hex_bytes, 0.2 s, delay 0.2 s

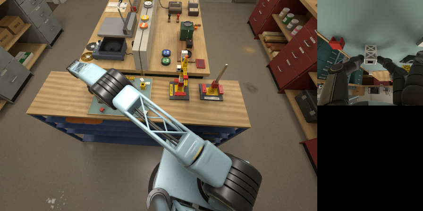R -343 824 517, 49 85 -21, 40 -1 91, 31, tips 0 -28 176, 30 124 158, 0 27 178, -30 124 157. Base. Camera 1701, 0 87 49, 100 0 0

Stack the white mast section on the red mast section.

7548327A2800800800E9B80081D7F88007B183D8007D97F28007CC82E800800800
